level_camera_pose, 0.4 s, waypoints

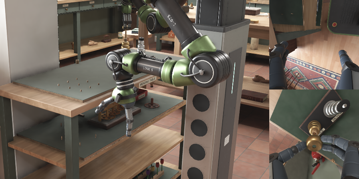R -40 389 2283, 0 100 0, 18 0 -98, 32, tips 0 -25 129, 12 23 130, -12 24 130. L -60 573 1374, -31 92 23, 74 39 -55, 126, tips 0 75 145, 12 -74 147, -12 -74 147. Base. Camera 565, 1 31 95, 100 -3 0
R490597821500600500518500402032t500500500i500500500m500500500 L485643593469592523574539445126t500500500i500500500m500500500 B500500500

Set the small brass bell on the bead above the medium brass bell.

R490603821500600501519501402017t500508497i500494498m500493498 L485643593468592523574539445126 B500501500
